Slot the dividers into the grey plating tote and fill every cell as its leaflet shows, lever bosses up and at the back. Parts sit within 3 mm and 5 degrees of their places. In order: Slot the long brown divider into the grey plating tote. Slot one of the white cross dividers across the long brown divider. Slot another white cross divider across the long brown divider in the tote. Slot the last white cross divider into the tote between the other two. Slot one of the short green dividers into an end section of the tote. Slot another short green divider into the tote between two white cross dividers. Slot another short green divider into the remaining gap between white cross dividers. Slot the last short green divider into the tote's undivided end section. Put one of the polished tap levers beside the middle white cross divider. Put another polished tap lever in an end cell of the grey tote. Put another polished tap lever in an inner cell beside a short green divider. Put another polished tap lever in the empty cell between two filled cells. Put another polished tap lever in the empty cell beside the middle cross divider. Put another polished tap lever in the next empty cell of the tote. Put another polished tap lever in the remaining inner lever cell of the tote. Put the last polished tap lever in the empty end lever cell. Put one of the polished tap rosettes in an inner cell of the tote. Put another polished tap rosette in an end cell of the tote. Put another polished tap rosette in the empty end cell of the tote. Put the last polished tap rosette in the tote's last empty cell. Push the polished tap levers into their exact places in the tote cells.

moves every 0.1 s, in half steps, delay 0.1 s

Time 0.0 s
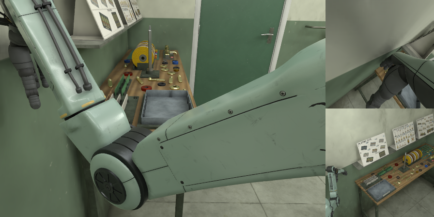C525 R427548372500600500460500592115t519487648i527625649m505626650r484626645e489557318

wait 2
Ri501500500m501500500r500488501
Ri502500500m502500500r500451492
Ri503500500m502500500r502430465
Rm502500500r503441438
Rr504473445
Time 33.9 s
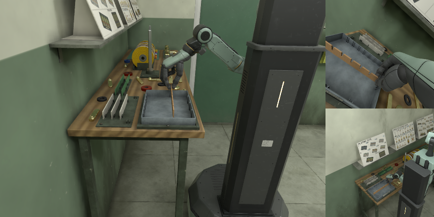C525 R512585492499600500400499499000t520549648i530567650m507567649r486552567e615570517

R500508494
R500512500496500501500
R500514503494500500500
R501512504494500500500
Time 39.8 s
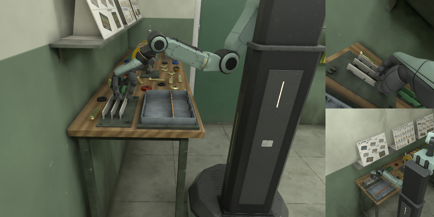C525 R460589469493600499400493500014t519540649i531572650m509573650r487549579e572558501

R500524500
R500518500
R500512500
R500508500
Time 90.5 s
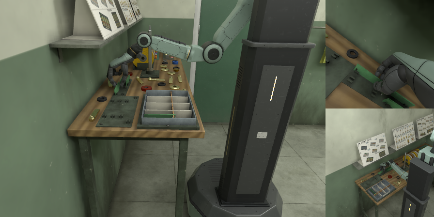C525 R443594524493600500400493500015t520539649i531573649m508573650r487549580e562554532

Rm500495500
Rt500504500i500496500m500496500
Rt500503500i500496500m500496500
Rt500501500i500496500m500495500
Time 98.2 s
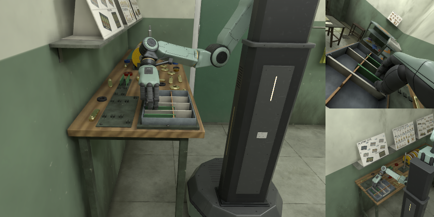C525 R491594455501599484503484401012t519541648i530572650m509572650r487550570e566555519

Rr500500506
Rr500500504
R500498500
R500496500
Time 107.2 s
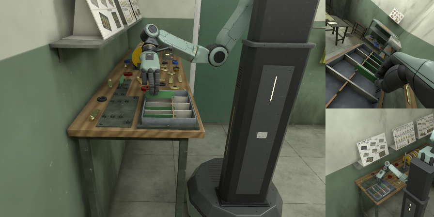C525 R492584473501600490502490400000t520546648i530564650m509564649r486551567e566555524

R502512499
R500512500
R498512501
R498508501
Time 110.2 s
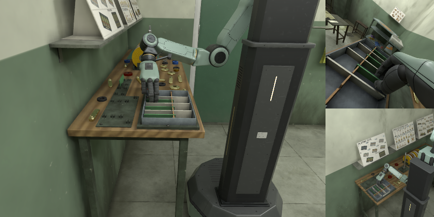C525 R491594473501600490503490401005t520543648i531568650m510566650r486551567e567556525

Rt499497500m500507500r501497508
Rt499500500m499506502r500498508
Rm499506502
Rm499505502r500500503
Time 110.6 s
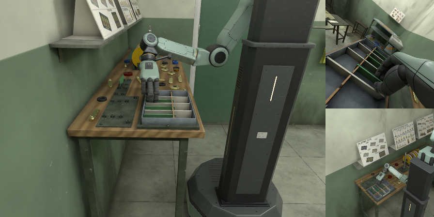C525 R491594473501599490503490401014t519539648i531573650m509572648r486548577e567556525

R502502499m499504502r500500502
R500500500
R498484501m500503502
R495466507500504500500
R484460531499512498500m501499500
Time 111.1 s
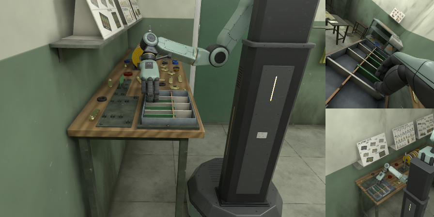C525 R491592473501599490503490401016t519539648i531573650m507576651r486548580e567556525

R472466560498520494500m501497499
R455476590495528491500
R444486610494536490500m500498499
R442490617495540491500
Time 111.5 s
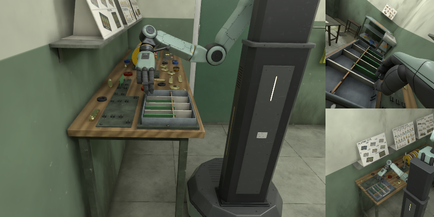C525 R485585485503599488488488401015t519539648i531573650m509574650r486548580e564555530

R443492619496542493500
R442494617498546494500
R440496615499552496500
R439502614503560497500
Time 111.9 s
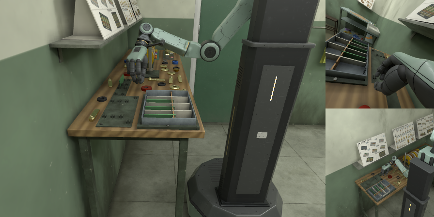C525 R474583508505598483461486409014t519539648i531573650m508573650r486548580e561553541

R435506612507566499500
R435510607510572499500
R437512602514576501500
R444514589515570503500
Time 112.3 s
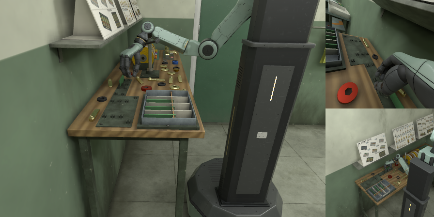C525 R458585536500599484419490442014t519539648i531573650m508573650r486548580e562552548

R450514574515564503500
R460512558514554504500
R468508543513540503500
R478506529510528502500
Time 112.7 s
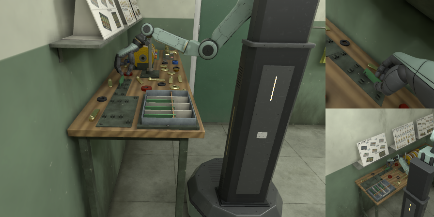C525 R447588553494600494401493486014t519539648i531573650m508573650r486548580e561552547

R486502517507518502500
R494502505
hold
R500500500501500502500
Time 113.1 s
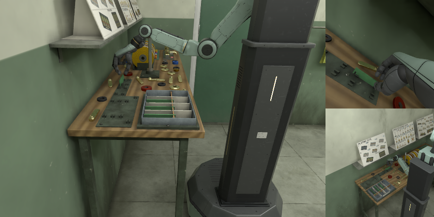C525 R444588558493600499400493500014t519539648i531573650m508573650r486548580e560551547

R500500500
hold
R500510500
R498522501
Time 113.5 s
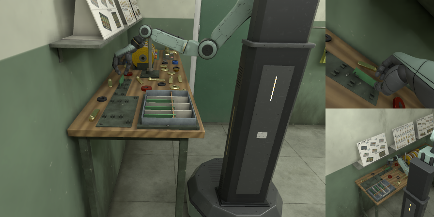C525 R443589558493600500400493500014t519539648i531573650m508573650r486548580e560551546

R500524503
R500518503
R500512503
R498508501
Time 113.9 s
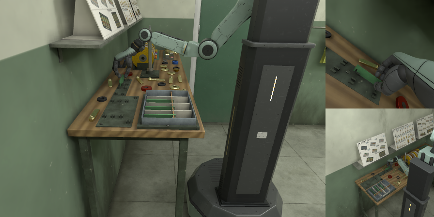C525 R443594559493600500400493500014t519539648i531573650m508573650r486548580e561552546

hold
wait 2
Rt500502500i500498500m500497500
Rt500503500i500496500m500495500
Rt500503500i500496500
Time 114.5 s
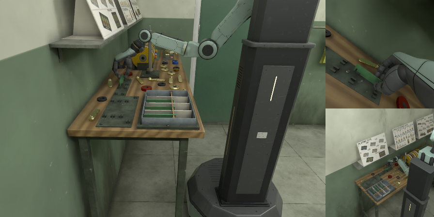C525 R443594559493600500400493500014t519539648i531573650m508573650r486548580e561552547

Rt500503500i500495500m500495500
Rt500503500i500495500m500495500
Rt500503500i500495500m500495500
Rt500503500i500495500m500496500
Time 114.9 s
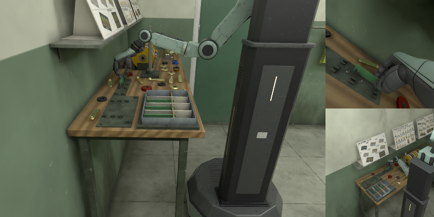C525 R443594559493600500400493500004t519543648i531567650m508566650r486548580e561552547

Ri500499499m500499499
Rt501511496i499496498m499496497r500501497
Rt502518493i498494496m499493495r500500496
Rt502519493i498492497m499491496
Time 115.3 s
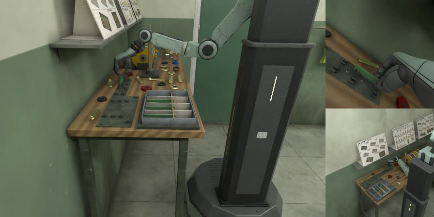C525 R443594559493600500400493500001t519544649i531564650m508564650r486548580e561552547

Ri498491497m499491496r500500497
R500500500r500500497
Rr500500497
Rr500501497
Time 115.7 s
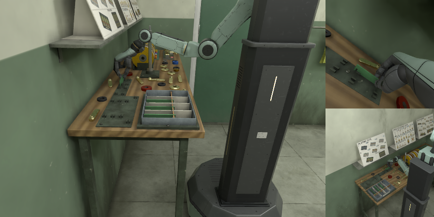C525 R443594559493600500400493500000t519546648i531564650m508564649r486548575e561552547

R500490500r500501497
R500470500
R503450495500494500500r500501497
R509438482498484501500
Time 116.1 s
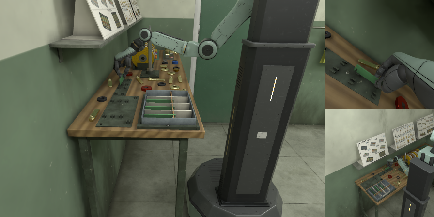C525 R443593559493600500400493500000t519546648i531563650m508564649r486549571e560551547

R514440467498470504500
R520454452498454507500r500502498
R525464440495444507500
R528466434495440507500
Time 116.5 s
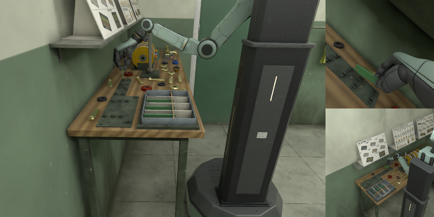C525 R446579552489599498403489478000t519546648i531563650m508564649r486551568e560551547

R536468428494440505500
R551474415493442501500
R565484406493446495500
R577494402495454491500
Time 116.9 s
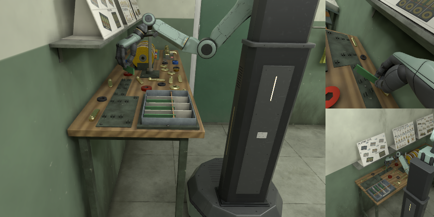C525 R454572536488599490422484439000t519546648i531563650m508564649r486552567e560551547

R585502402495460488500
R588512403497460487500
R586522404499458490500
R581530406503450495500
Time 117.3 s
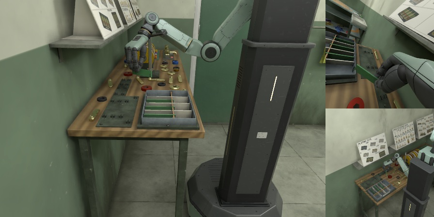C525 R472572514498599486444487418000t519546648i531563650m508564649r486552567e564554541

R570534415506446500500
R554534431505450503500
R542530447504456505500
R530524461502464506500
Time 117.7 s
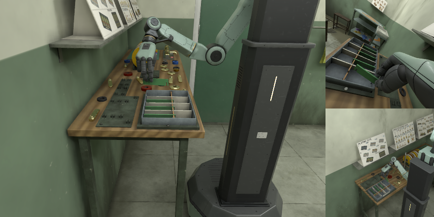C525 R487579497502600490478491403000t519546648i531563650m508564649r486552567e567557534

R521518475502474506500
R513510484501484504500
R507504489501492502500
hold
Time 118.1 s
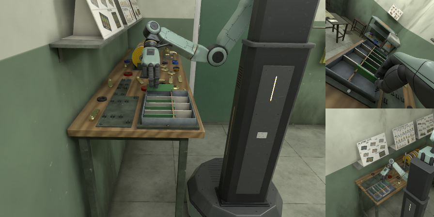C525 R492583490499600493499493400000t519546648i531563650m508564649r486552567e568557531

R500500500
hold
hold
R501504504493500501500
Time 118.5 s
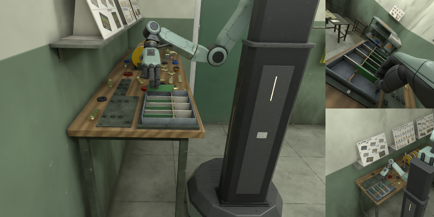C525 R492583490500600493500493400000t519546648i531563650m508564649r486552567e568557531

R499510508489500499500
R500512506492500499500
R501512502
R500514500
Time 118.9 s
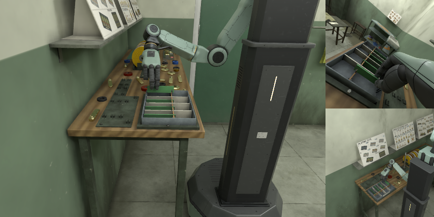C525 R492585491500599487500487401000t519546648i531563650m508564649r486552567e568557532

R497514500
hold
R500502500
hold
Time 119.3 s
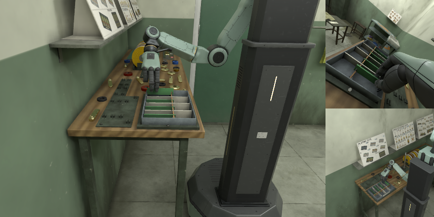C525 R491588491500599488500488401000t519546648i531563650m508564649r486552567e569558532

hold
R500502500
R500506500
R500510500
R500512500
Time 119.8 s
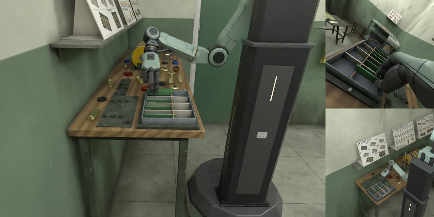C525 R491589491500599488500488401000t519546648i531563650m508564649r486552567e569558532

R500512500
R500512500501500502500
R501510502
R503510500
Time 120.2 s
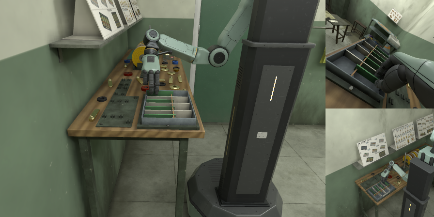C525 R491591491499599488500488401000t519546648i531563650m508564649r486552567e570558532

R500510500
R500510500
R500508500
R500508500
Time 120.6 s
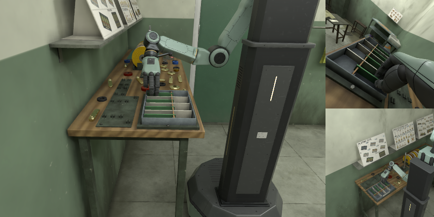C525 R492594491499599488500488401000t519546648i531563650m508564649r486552567e570558532

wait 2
Rt501516494m500493496
Rt501507498i499496499m500497499
Rt500499500i500501500m499500500
Rm499500500
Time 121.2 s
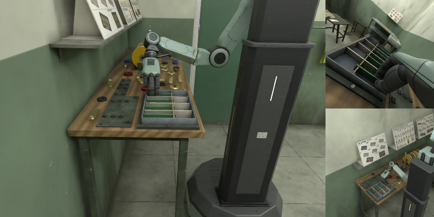C525 R491594491499599488500488401000t519545648i531564650m508564650r486552567e571558532

Ri500501500m500501500
Rt500500499i500501500
Rt500499500i500502500m500502500
Rt500495500i500506500m500507500r500499502
Rt501494501i500507500r500498506
Rt501496501
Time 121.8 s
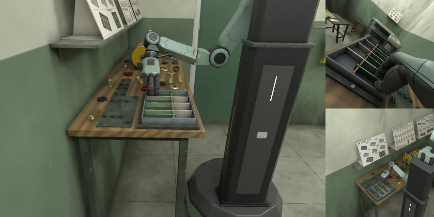C525 R491594491499599488500488401006t519542648i531567650m508568650r486552567e571558532

Rt501499501m501505501r500499506
Rt500499501r500499506
R500500500m501505501r500499506
Rt500498500r500499504
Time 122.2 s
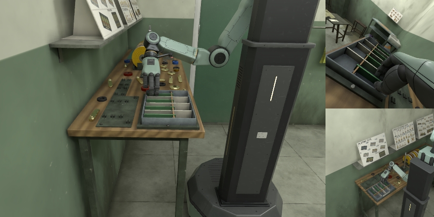C525 R491594491499599488500488401013t519540649i531573650m508571649r486550575e571558532

hold
R501488502
R504470505
R515464518497506500500m500499500
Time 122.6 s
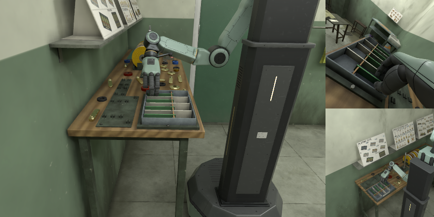C525 R492593491499599488500488401016t519539649i531573650m509575650r486549579e570558532

R531468537493516501500t500501500
R536480540493518501500m500498500
R532492535493514501500
R518500521497508500500t500501500
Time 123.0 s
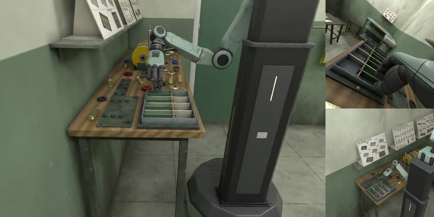C525 R497586497497599485491484402015t519539649i531573650m509574650r486549579e577562535

hold
R500502500
hold
hold
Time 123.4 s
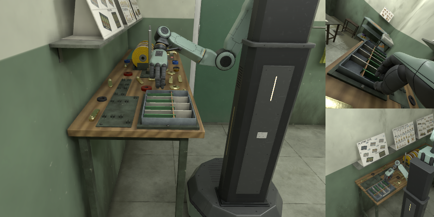C525 R499586500496599483488483402014t519539649i531573650m509573650r486549579e581563536

hold
Rt501500500i500502501
Rt524510498i502517503m500510503r500499504
Rt550530486i504558495m500544506r499502527
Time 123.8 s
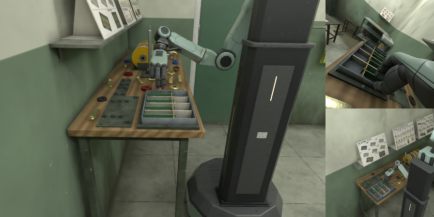C525 R499586500496599483488483402014t520540649i531573650m509573650r486549579e581563536

Rt557550468i504582477m499583492r496541560
Rt534562453i501569470m497591472r492604546
Rt497558452i499538475m497559471r493615510
Rt487535471i499514487m498524482r496577480
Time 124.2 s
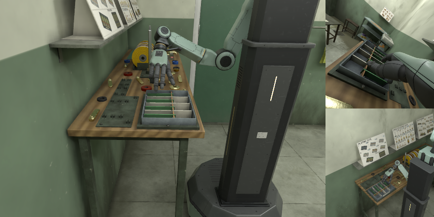C525 R499586500497599483488483402045t578577628i535644640m508638652r484567630e581563536

Rt495511489i500507493m499508492r499529481
Rt500499501i501498503m500487510r499506495
Rt495489513i502484514m500425524r502461521
Rt483482519i503476519m501377489r506397510
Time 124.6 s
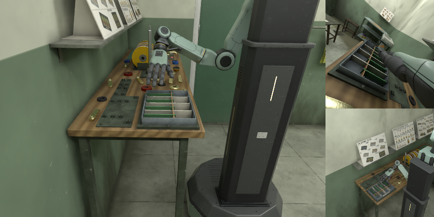C525 R499586500497599483488483402034t573621591i534669619m506680626r478669621e581563536

Rt473479517i503477516m501393438r509382458
Rt476485510i502485509r506425427
Rt485490504i500488506m500491465
Rt496496501i499491504m500499492
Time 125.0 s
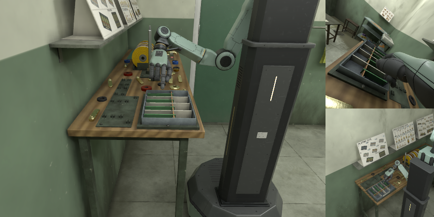C525 R499586500496599484488483402000t546599612i538641641m507547590r487544593e581563536

Rt499496500m500501494r500501495
R504502505497502500500
R515506521490506498500t500498500
R529512538485510497500t499500500i500499500
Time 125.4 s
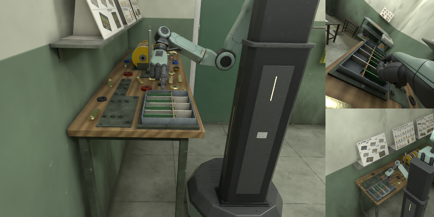C525 R499587500496598483487482402000t542594613i537632645m507548578r486545571e581563536

R541518555480516498500
R554522567482520500500
R568526581487524500500
R576530588491528502500
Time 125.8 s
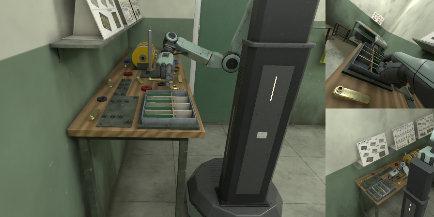C525 R508590511495595470476470408000t541593613i537631645m507548578r486545571e594567540

R574530582496526501500
R565526571500522503500
R550520557503518503500
R536516543506514500500
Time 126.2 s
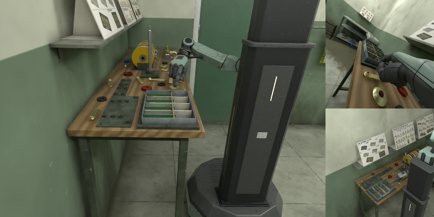C525 R523596528486593467460464416000t541593613i537631645m507548578r486545571e614570537

R523510528504508499500
R514506517503504500500
hold
hold
